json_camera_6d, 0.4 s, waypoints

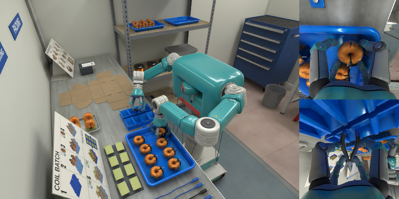R -81 61 1144, -4 99 -16, 58 -11 -81, 41, tips 0 -32 122, 38 0 122, 0 22 121, -19 0 121. L 61 191 1070, 3 81 58, 33 -56 76, 68, tips 0 41 123, 41 0 123, 0 -41 123, -41 0 123. Base. Camera 1604, -2 -81 -58
{"right": {"position": [-0.081, 0.061, 1.144], "rotation": [0.817, 0.125, 0.563, 0.575, -0.108, -0.811], "gripper": 0.041, "thumb": [0.000, -0.032, 0.122], "index": [0.038, 0.000, 0.122], "middle": [0.000, 0.022, 0.121], "ring": [-0.019, 0.000, 0.121]}, "left": {"position": [0.061, 0.191, 1.070], "rotation": [-0.945, -0.168, 0.281, 0.326, -0.557, 0.764], "gripper": 0.068, "thumb": [0.000, 0.041, 0.123], "index": [0.041, 0.000, 0.123], "middle": [0.000, -0.041, 0.123], "ring": [-0.041, 0.000, 0.123]}, "base": [0.000, 0.000, 0.000]}

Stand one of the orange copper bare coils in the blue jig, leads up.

{"right": {"position": [-0.081, 0.061, 1.144], "rotation": [0.817, 0.125, 0.563, 0.575, -0.108, -0.811], "gripper": 0.026, "thumb": [-0.001, -0.022, 0.118], "index": [0.016, 0.014, 0.116], "middle": [-0.010, -0.009, 0.100], "ring": [0.018, 0.005, 0.088]}, "left": {"position": [0.061, 0.191, 1.070], "rotation": [-0.945, -0.168, 0.280, 0.326, -0.557, 0.764], "gripper": 0.059, "thumb": [0.000, 0.040, 0.123], "index": [0.032, 0.000, 0.123], "middle": [0.000, -0.031, 0.123], "ring": [-0.038, 0.000, 0.123]}, "base": [0.000, 0.000, 0.000]}
